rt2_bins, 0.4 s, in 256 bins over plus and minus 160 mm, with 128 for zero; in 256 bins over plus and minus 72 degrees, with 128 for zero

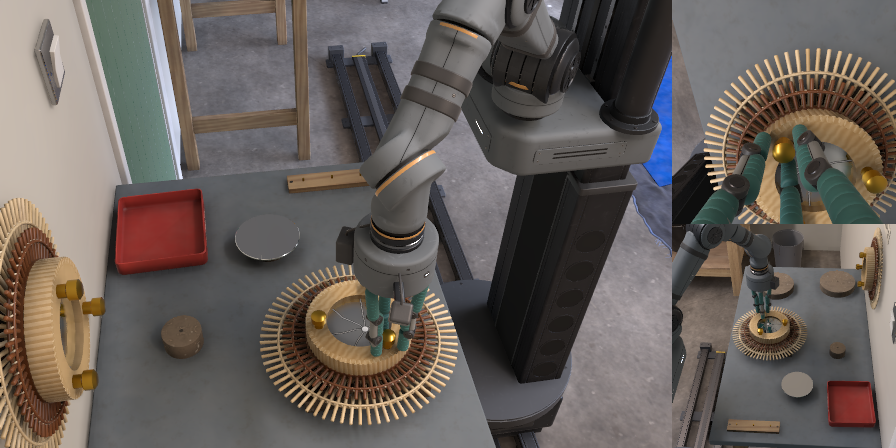R 378 436 101, 0 1 -100, 82 57 0, 28. Camera 544 1011 886, -12 -71 -69, -99 16 0

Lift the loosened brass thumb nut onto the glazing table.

0 128 128 128 128 129 37 199
